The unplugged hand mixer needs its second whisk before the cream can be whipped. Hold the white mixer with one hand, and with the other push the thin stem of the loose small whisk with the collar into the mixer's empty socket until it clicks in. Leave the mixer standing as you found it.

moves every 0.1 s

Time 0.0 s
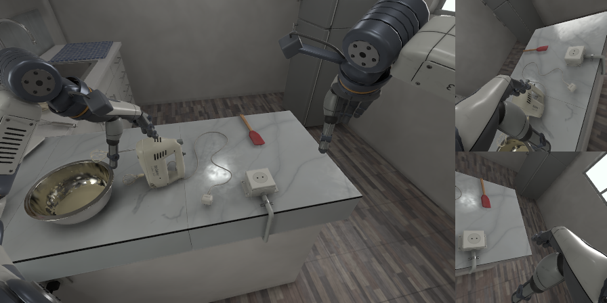C540 R551564338501600500546499589096t515488623i521606624m504606625r487607622l472604602e580528262 L450579342500600499453499412096t515512623i521394624m504394625r487393622l472396602e407577284

Rt500501500i500499500m500499500r500499500l500499500
R497500500501499502500t500512501i500488501m500488500r500488500l500491505 L500500502500499500500
R493501501501499504500t500509501i500487501l500492504 L499500505500498500500
R486503502502498508500t500507501i500494501m500489500r500489500 L498499509500495500500
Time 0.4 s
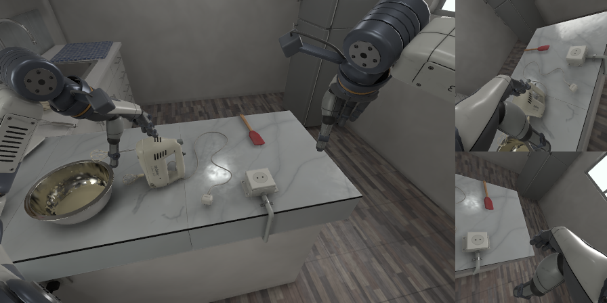C540 R549565339498600501545500589084t515497624i521595625m504597625r487597622l472598606e580529262 L450579343500600499454499411096t515512623i521394624m504394625r487393622l472396602e407577284

R478505503504496512500t500505500i500497500l501496502 L497499513500493500500
R474506503505495515500t500507501i500497500m500499500 L496499518500491500500
R473506504505495517500t501519501i500490501m500498500 L495499522500489500500
R472506504506495518500t500506500i500499500m500498500 L495498525501488500500
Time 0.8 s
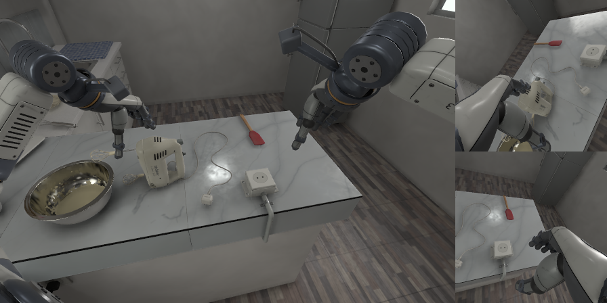C540 R536567341473596508538503593065t515510625i521588626m504592625r488592622l473594608e583534262 L448579352500600499469499405096t515512623i521394624m504394625r487393622l472396602e406571286

R471507504506495517500t500514499i500494500m500494499 L495498525501487500500
R471507505505494517500t499490499i500504499m500501500 L496498524501487500500
R471507505505494517500m500502500 L496499525501488500500
R471507504506495517500 L496498525501488500500
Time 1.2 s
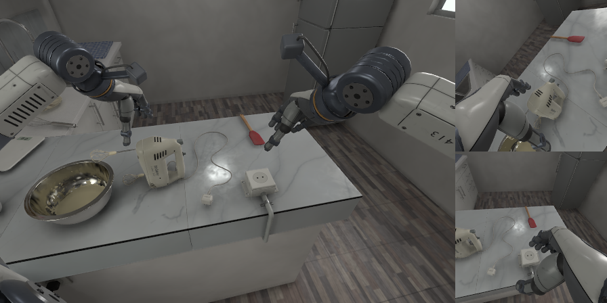C540 R523570343450585512529504596072t515504625i521591625m504591625r488592622l473594608e585542263 L446579362500600499488499401096t515512623i521394624m504394625r487393622l472396602e404557288

R471507504506495517500i500502500 L495498525500487500500
R471507504506495517500 L495498525500487499500
R470508505506494517500 L497498526501488499500
R471508505505494517500 L498499526501488499500
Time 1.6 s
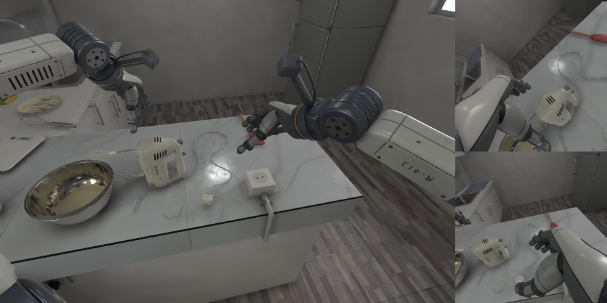C540 R509572345429569513520501598075t514502624i521592626m504592625r488592622l473594608e584553264 L443578373500600499507499400096t515512623i521394624m504394625r487393622l472396602e408533290

R471508505505495517500 L497499525501488500500
R471508505505495517500 L497499522501489500500
R473508505505496516500 L498500519500491500500
R478506504505497513500 L498500515500493500500
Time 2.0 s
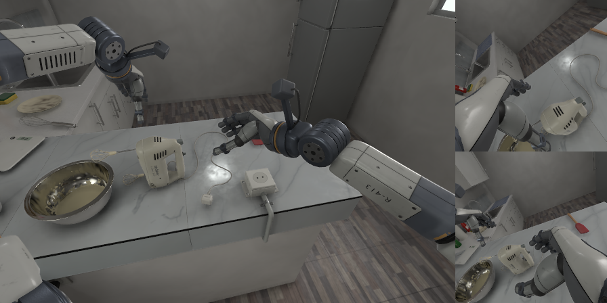C540 R496575347413548512512498599075t514502624i521592626m504592625r488592622l473594608e579564266 L441577382500600499523499403096t515512623i521394624m504394625r487393622l472396602e418525296

R485504503503498509500 L499500510501495500500
R491502501502498505500 L500499505501497500500
hold
hold
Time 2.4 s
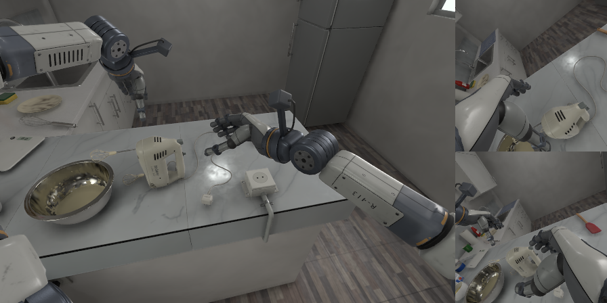C540 R493576347410542511510496599075t514502624i521592626m504592625r488592622l473594608e577569266 L441577384500600500527500404096t515512623i521394624m504394625r487393622l472396602e420524298

hold
R500503500 L499503500
R500509500e500508500 L499509500e500509500
R500517500e500517500 L500516500e500517500
R500523500e500522500 L500522500e500522500
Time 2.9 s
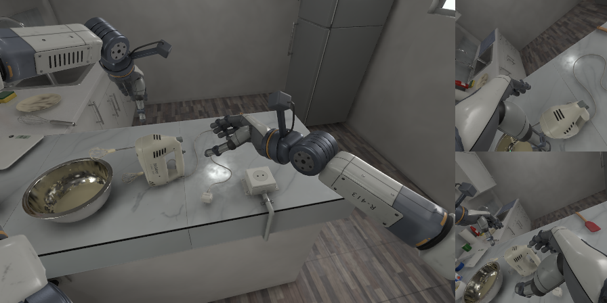C540 R493576347410542511510496599075t514502624i521592626m504592625r488592622l473594608e577569266 L441578384500600500527500404096t515512623i521394624m504394625r487393622l472396602e420524298

R500526500e500524499 L500526500e499523500
R500525500e500524499 L500526500e499523500
R500521501e500521500 L500522500e500521500
R500519500e500520500 L500519500e500520500
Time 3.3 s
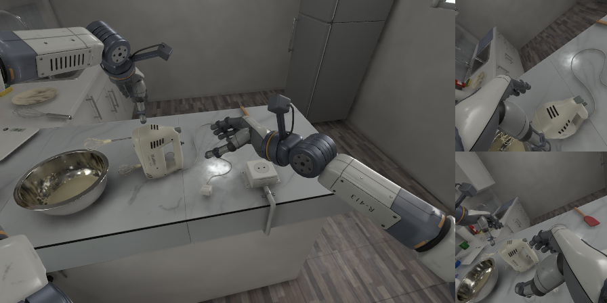C540 R493578347410542511510496599075t514502624i521592626m504592625r488592622l473594608e577571266 L441579384500600500527500404096t515512623i521394624m504394625r487393622l472396602e420526298

R500520500e500520500 L500519500e500520500
R500519500e500519500 L500519500e500519500
R500519500e500519500 L500519500e500519500
R500514500e501517500 L500515500e501518499
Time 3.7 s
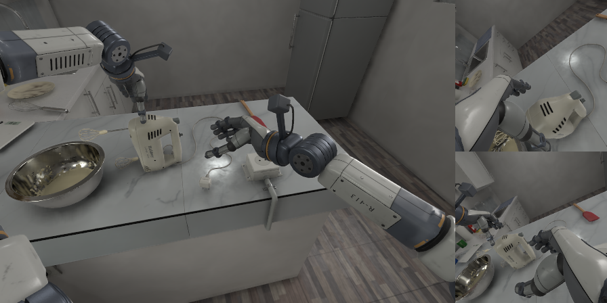C540 R493577348410542511510496599075t514502624i521592626m504592625r488592622l473594608e577570266 L441579384500600500527500404096t515512623i521394624m504394625r487393622l472396602e420525298

R500507500e501510501 L500507500e501512499
hold
hold
hold
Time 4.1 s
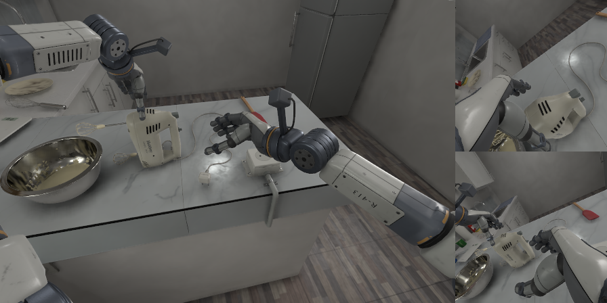C540 R493575348410542511510496599075t514502624i521592626m504592625r488592622l473594608e577568267 L441577384500600500527500404096t515512623i521394624m504394625r487393622l472396602e420524298

hold
L497509500
L495517500
L495522500500499500500
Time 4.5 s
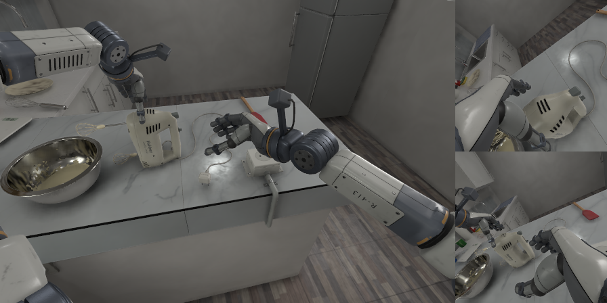C540 R493575348410542511510496599075t514502624i521592626m504592625r488592622l473594608e577568267 L440580384500600500527500404096t515512623i521394624m504394625r487393622l472396602e420525298

L497523501
L499521500
L500518500
L500510500
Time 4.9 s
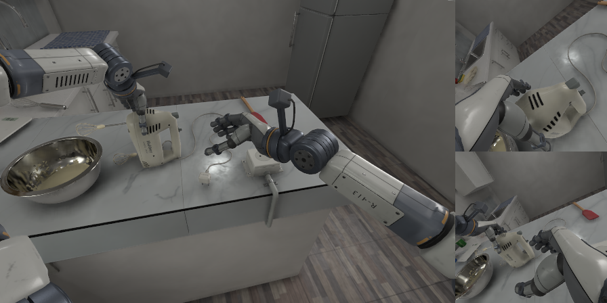C540 R493575348410542511510496599075t514502624i521592626m504592625r488592622l473594608e577568267 L439589384500600500528500404096t515512623i521394624m504394625r487393622l472396602e419528299

L500504500
hold
hold
Lt500496501i500505501m500505500r500505500l500503502
hold
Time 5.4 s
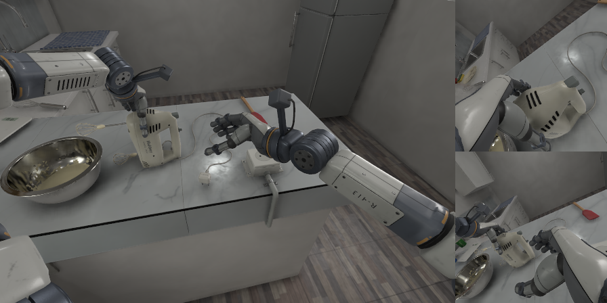C540 R493575348410542511510496599075t514502624i521592626m504592625r488592622l473594608e577568267 L439590384500600500528500404096t515512623i521395624m504394625r487393622l472396602e419528299

Li500507501m500505500r500505500l500503502
Lt500493500i500506500m500505500r500505500l500504502
Lm500505500r500505500
Lt500495500i500504500m500505500r500505500l500503501
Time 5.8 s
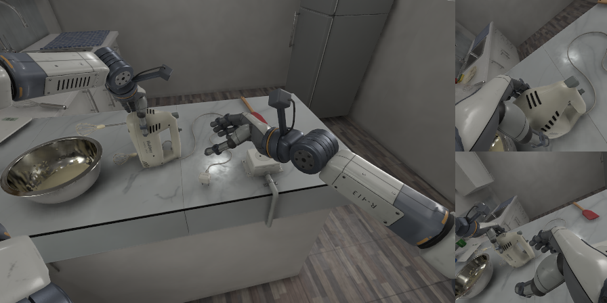C540 R493575348410542511510496599075t514502624i521592626m504592625r488592622l473594608e577568267 L439590384500600500528500404085t515503624i521405625m504402625r488402622l472401605e419528299

Lt500494500i500505500m500505500r500505500
Lt500494500i500505500m500505500r500505500
Lt500494500i500504500m500505500r500505500l501509504
Lt500499500i500499500m500505500r500505500l501515504
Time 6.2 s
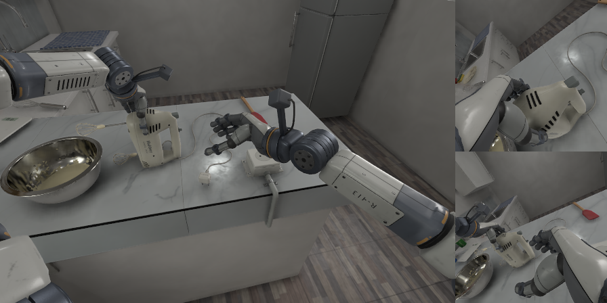C540 R493575348410542511510496599075t514502624i521592626m504592625r488592622l473594608e577568266 L439590385500600500528500404075t515498624i521409625m504407625r488407622l472403606e419528299

Lt500498500i500501500m500501500r500506500l501510503
Lt500480500i500510501m500504500l500501500
Lt502461495i500520499m500509499r500504500
Lt503449489i499526498m500514499r500506500
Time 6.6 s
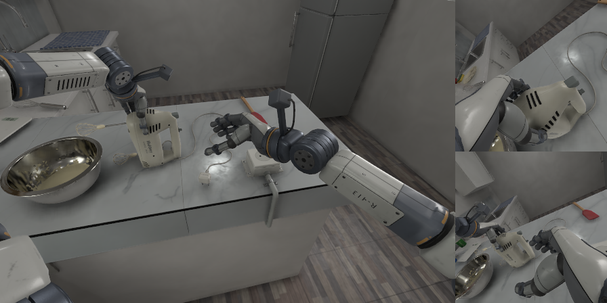C540 R493575348410542511510496599075t514502624i521592626m504592625r488592622l473594608e577568267 L439590384500600500528500404071t515495624i521410626m504409625r487410621l472412609e419528300

L500499500t503451489r500507500
L500495500t503451488i499527497m500515498l500501500
L500491498500501500500
L502490490500503500500
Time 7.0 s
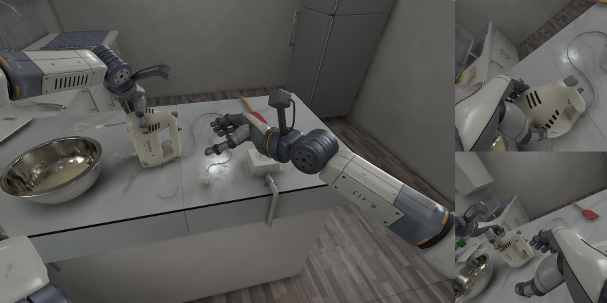C540 R493576347410542511510496599075t514502624i521592626m504592625r488592622l473594608e577568266 L439589383500600499526499404070t516494625i520409625m504409625r487410622l472413609e419528298

L505490480501505500500
L506490473501507500500
L507492471500508500500
L506495471500508500500
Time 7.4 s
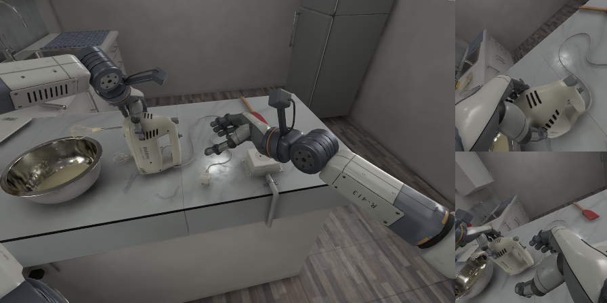C540 R493575347410542511510496599075t514502624i521592626m504592625r488592622l473594608e577568266 L442587372500600500516500401070t516494625i520409625m503409625r487410622l472413609e410533291

L505497472500507500500e479538485
L503497478500506500500e485556493
L503497484499505500500t501452488i500528497r501507500e498571502
L505497487499504500500e505553505
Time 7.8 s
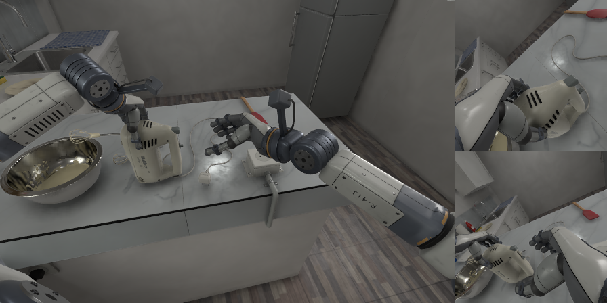C540 R493576347410542511510496599075t514502624i521592626m504592625r488592622l473594608e577568266 L445587364501600500507500400070t516494625i521410625m503409625r487410622l472413609e404557288

L502498487499503501500e503527499
L502497487500503501500e500515496
L504497483500504500500e500518494
L506497477500506500500t500452488r501507500e501523492
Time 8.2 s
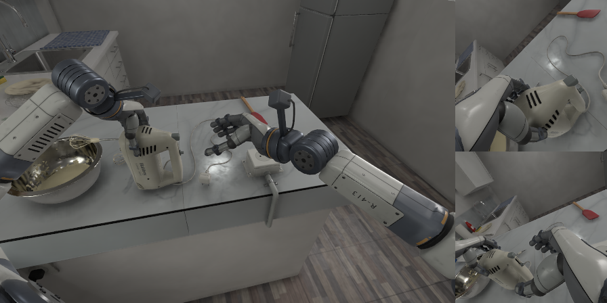C540 R493576347410542511510496599075t514502624i521592626m504592625r488592622l473594608e577568266 L446588357500600500501500400070t516494625i521410625m504409625r487410622l472413609e406568287

L506499478500506500500e501520492
L503501485500504500500e501513494
L501503493e500508495
L500504498500501500500
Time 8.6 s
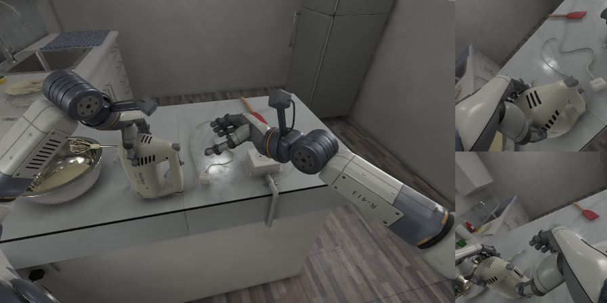C540 R493576347410542511510496599075t514502624i521592626m504592625r488592622l473594608e577568266 L447590352500600500496500400070t516494625i521410625m504409625r487410622l472413609e406575284

L501503499
hold
L500499499499500501500
hold
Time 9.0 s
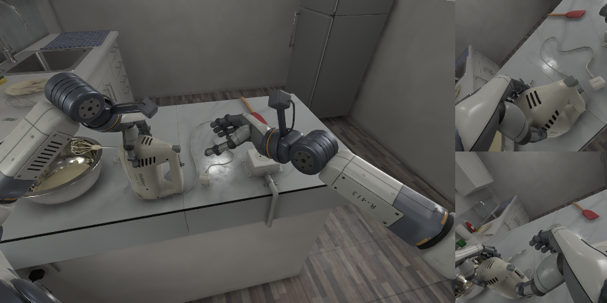C540 R493576348410542511510496599075t514502624i521592626m504592625r488592622l473594608e577569266 L447590352500600500496500400070t516494625i521410625m504409625r487410622l472413609e406576284

L500502499t499457491i500525498m501514498r501507500
L500503499t499479499i500511501m500506500r501503500
L500503499t500501500i500499500m500499500r500499500
Lt500503500i500498500m500498500r500497500l500497500
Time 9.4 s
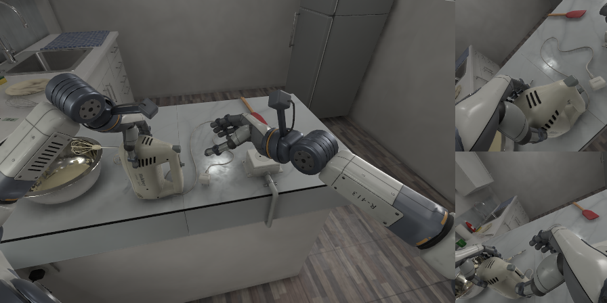C540 R493576348410542511510496599075t514502624i521592626m504592625r488592622l473594608e577569266 L448590352500600500496500400074t516496625i521408625m504407625r487409622l472413609e406576284

Lt500504500i500496500m500496500r500496500l500495499
L500503499t500515498i500489499m500488500r500488500l500489496
L500502500t500511499i500490499m500488500r500491500
L499494500t500505500i500495500m500495500r500498500
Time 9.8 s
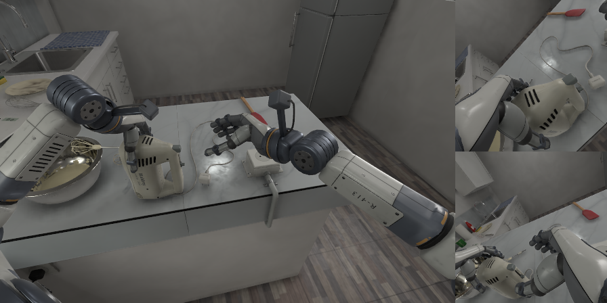C540 R493576348410542511510496599075t514502624i521592626m504592625r488592622l473594608e577569266 L448591352500600499496499400096t516509624i521397625m504395625r487398622l473403606e406576284

L497485500t499498501i500503501m500504500
L496475500i500505501m500507500r500502500
L495468501t500498500i500504500
L490469507499498501500m500502500
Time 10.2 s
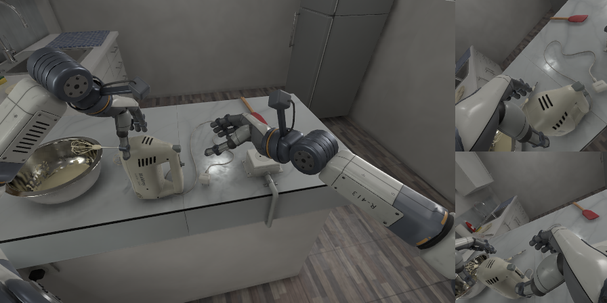C540 R493576348410542511510496599075t514502624i521592626m504592625r488592622l473594608e577569266 L445580352499600499496499400089t515505624i521402626m504402625r487401622l472402606e405570286

L484475515497496503500t500499500
R498501500 L478486525495493506500
R496502501 L473496534494490508500e502426501
R492503501 L470505538494488509500e515430508
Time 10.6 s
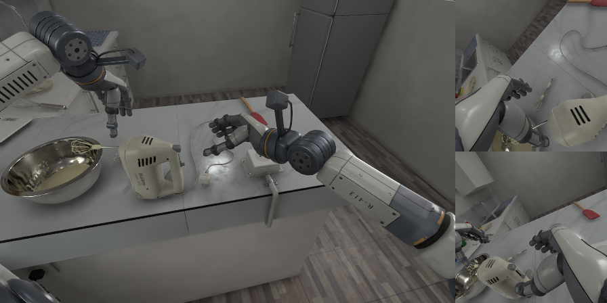C540 R491576348410542511510496599075t514502624i521592626m504592625r488592622l473594608e576569267 L434575364491599490509491401088t515505624i521402625m504402625r487401622l472402606e404544288

R488504502 L472514539494488509500
R483507503 L475523536495490508500
R479509503 L479531530496492506500
R476509503 L483538523497493505500
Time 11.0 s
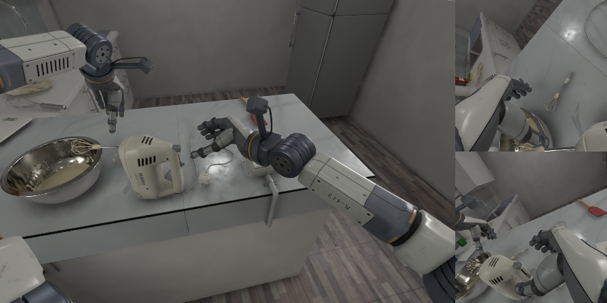C540 R483579349410542511510496599075t514502624i521592626m504592625r488592622l473594608e571570269 L423585377482596480525485404088t515505625i521402625m504402625r487401622l472402606e417529297

R476509504e482500507 L486542519498495504500
R477508503e484495507 L487544517498496504500
R481506503e487490507 L487544516498495504500
R486505502499501501500e490492505 L489537513498496503500
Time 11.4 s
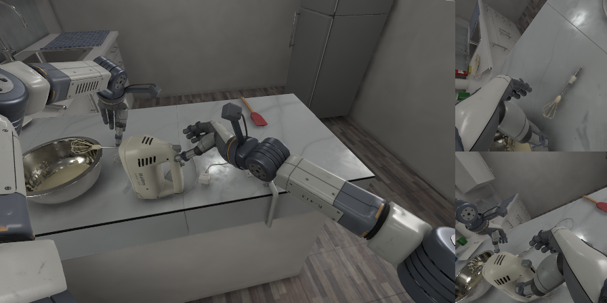C540 R474582350410542511511496599075t514502624i521592626m504592625r488592622l473594608e564569272 L417603384478594475533483407088t515505625i521402625m504402625r487401622l472402606e426534307

R491503502e492495504 L491529509498497502500
R494502501500500500500 L495517506
L498507502
hold
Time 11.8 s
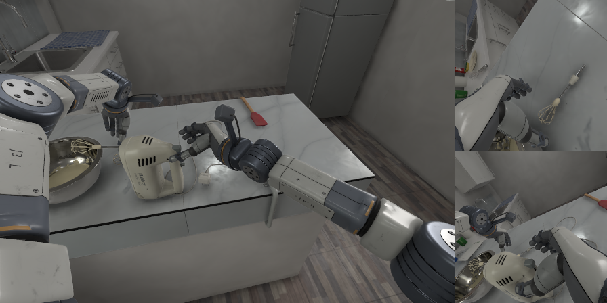C540 R472583351410542511511497599075t514502624i521592626m504592625r488592622l473594608e561567273 L415609386477594473535482408088t515505625i521402625m504402625r487401622l472402606e431540312

hold
hold
R496502500t501505500i500496500m500495500r500496500l500496501 L497506498500499500500t500489500i500512500m500512500r500511500l500510504
R493503501 L493512496l500511504
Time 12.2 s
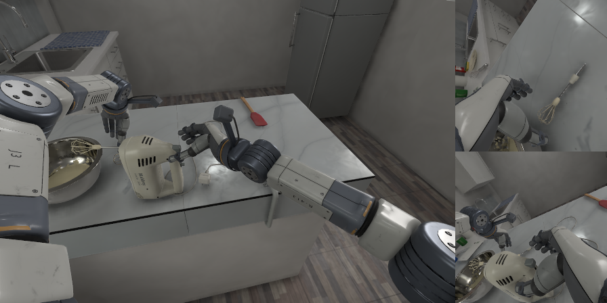C540 R471584351410542511511497599070t515504624i521590626m504589625r488590622l473591608e561568273 L414610386478594473536482408075t515499625i521409626m504408626r487407622l472407608e431540311

R490504502i500496500m500495500r500496500l500494501 L490517494500499500500t500490500i500512500m500512500r500511500l500511502
R489505502t500504500i500496500m500496500r500496500 L490520494501499500500t500490500i500505500m500506500r500510500l500505500
R488506501500499500500t500504500i500498500m500499500 L492518494501499500500t500492500i500505500m500505500r500505500l500504500
R489505502t500502500i500497500m500498500 L494515495500499500500t500497500i500505500m500505500r500505500l500503500
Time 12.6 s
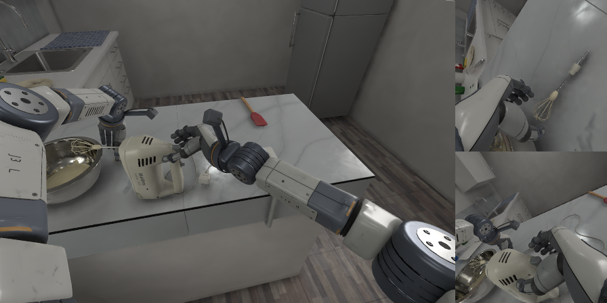C540 R466586351410542510510497599061t515509624i521586626m504585625r488586622l473586609e556569274 L411618383478594473537483409055t515488625i521418625m504418625r487418622l472416609e428542311

R489504502t500505500m500498500 L496513497t500498500
R489505501t499500500i500500499m500499500 L497511498t500498500i500501500m500501500e512495504
R490505501t500499500i500499500 L499511497t500492499i500503500m500502499e515494506
R491504501t500498500i500500501 L499509497t500499500i500502500m500501500e518494507
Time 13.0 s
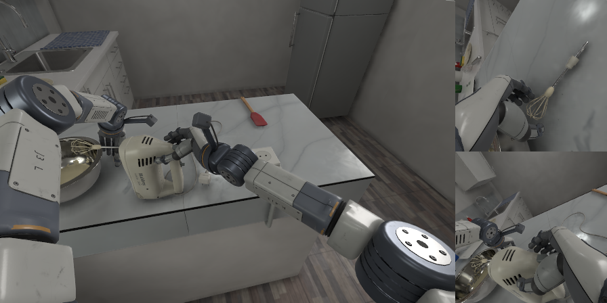C540 R462588352410542510510497599059t515510624i521584625m504584625r488585622l473586609e552569275 L409623381478594473538483409047t515483624i521421625m504421625r487420622l473418609e433541313

R495502501i500500501 L498504499501500500500i500501500e512496505
Li500499500
Ri500500499
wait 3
Rt500505500i500495500m500495500r500495500l500494500 Lt500495500i500505500m500505500r500505500l500505500
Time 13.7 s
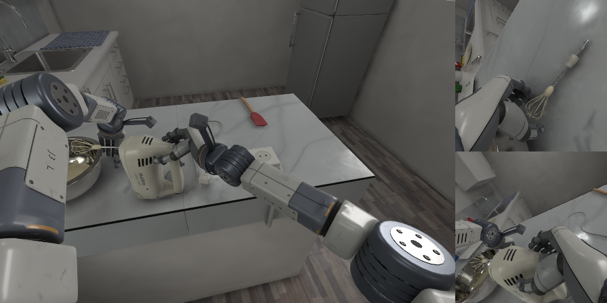C540 R461588352410542510510497599060t515509624i521584625m504584625r488585622l473586609e550569275 L409623381478594474538483409050t515486625i521421625m504421625r487420622l473418609e436540314

hold
Ri500494500m500495500r500495500l500495500 Lt500495500i500505500m500505500r500505500l500505500
Rt500504500i500495500m500495500r500495500l500495500 Lt500495500i500505500m500505500r500506500l500505500
Rt500504500i500500501m500495500r500495500l500495500 Lt500495500i500505500m500505500r500506500l500505500
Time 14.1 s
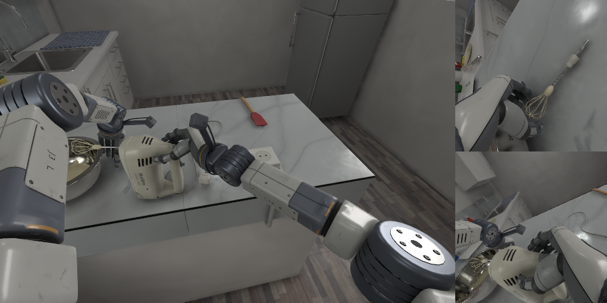C540 R461588352410542511510497599049t515514624i521579625m504579625r488579622l473579609e550569275 L409623381478594474538483409038t515480625i521427625m504427625r487426622l472425609e436540314

Rt500504500i500501500m500501500r500495500l500495500 Lt500495500i500505500m500505500r500506500l500505500
Rt500499500i500499500m500499500r500495500 Lt500499500i500501500m500505500r500506500l500505500
Rt500505499i500496499m500497499 Lm500505500r500506500l500505500
Rt501510499i500493500m500495499r500498499 Lm500506500r500506500l500505500
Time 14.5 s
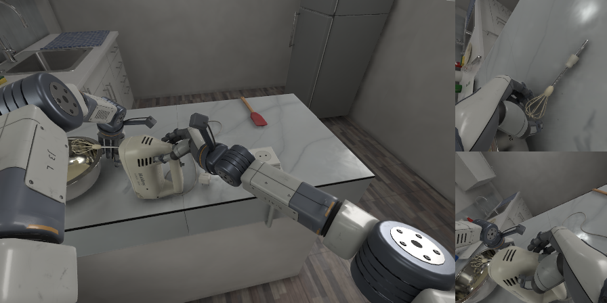C540 R461588352410542511510497599047t515516624i521578625m504578625r488575622l473574609e550569275 L409623381478594474538483409033t515479625i521429626m504433626r487434622l472431609e436540314

Rt501515498i500492499r500497499 Lt500493498i500504499m500500499r500503500l500504500
Ri500493499m500496499 Lt501486497i500506499m500501499
Rt501515498i500491499m500494499r500498500l500498500 Lt501486497i500506499
Li500507499m500503499
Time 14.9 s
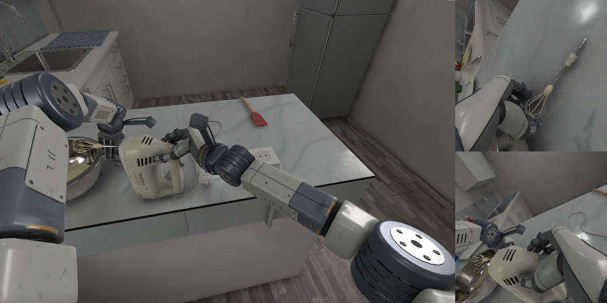C540 R461588352410542511510497599045t515518624i521577625m504577625r487575622l473574609e550570275 L409624381478594474538483409030t515476624i521429626m504433626r487437622l472435609e436540314

Lt500490498
Rr500497499
Li499508498
hold
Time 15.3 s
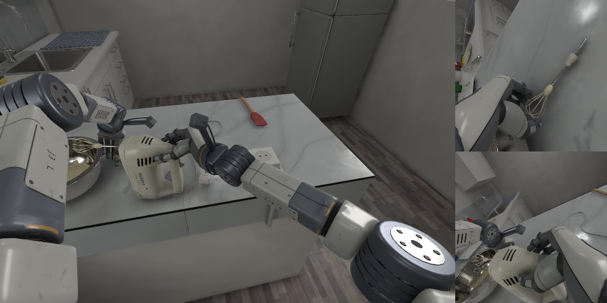C540 R461588352410542511510497599044t515518625i521577625m504577625r487574621l473573609e550570275 L409624381478594474538483409030t515476624i521429626m504433626r487437622l472435609e436540314

hold
Lt501493499i500506499
Lt500498500i500502500m500501500
Lt500501500i500499500m500499500r500499500l500499500
Lt500503500i500497500m500496500r500496500l500496500
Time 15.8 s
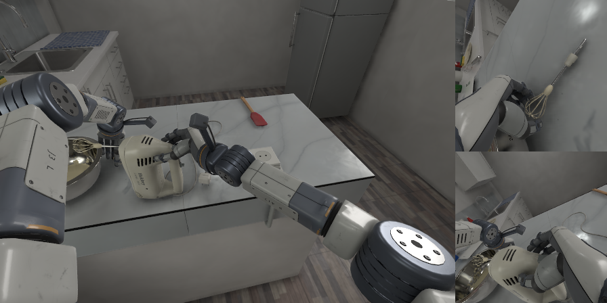C540 R461588352410542511510497599044t515518625i521577625m504577625r487574621l473573609e550570275 L409624381478594474538483409032t515477624i521428626m504433626r487437622l472435609e436540314

Lt500503500i500496500m500496500r500496500
Ll500497500
Lt500501500i500500499m500497500r500492500l500492500
Rt500514497r500498500 Li500502500
